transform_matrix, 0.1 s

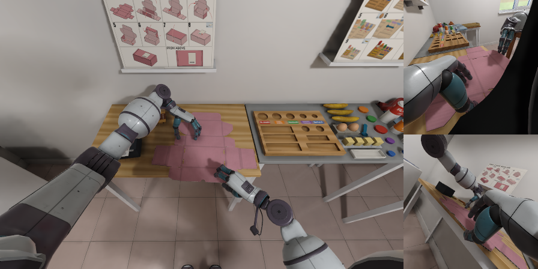R 418 -89 26, 48 46 -75, 54 52 67, 40, tips 22 27 153, 30 88 154, 6 88 155. L 658 79 28, -46 -6 -89, 2 100 -8, 70, tips 19 -13 153, 30 -103 155, 4 -104 154. Base. Head 0 52. Camera 131 0 719, 62 0 -79, 0 -100 0
right matrix: -0.692 0.537 0.483 0.418 0.722 0.516 0.460 -0.089 -0.002 0.667 -0.745 0.026; gripper: 0.040; thumb: 0.022 0.027 0.153; index: 0.030 0.088 0.154; middle: 0.006 0.088 0.155
left matrix: -0.888 0.025 -0.458 0.658 0.056 0.997 -0.055 0.079 0.456 -0.075 -0.887 0.028; gripper: 0.070; thumb: 0.019 -0.013 0.153; index: 0.030 -0.103 0.155; middle: 0.004 -0.104 0.154
base: 0.000 0.000 0.000
head: 0.000 0.907

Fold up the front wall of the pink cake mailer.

right matrix: -0.708 0.525 0.472 0.412 0.707 0.529 0.470 -0.090 -0.003 0.667 -0.745 0.025; thumb: 0.021 0.028 0.153; index: 0.030 0.089 0.155
left matrix: -0.885 -0.006 -0.465 0.653 0.034 0.996 -0.078 0.081 0.464 -0.084 -0.882 0.015; thumb: 0.017 -0.012 0.153; middle: 0.004 -0.104 0.156
head: -0.002 0.908
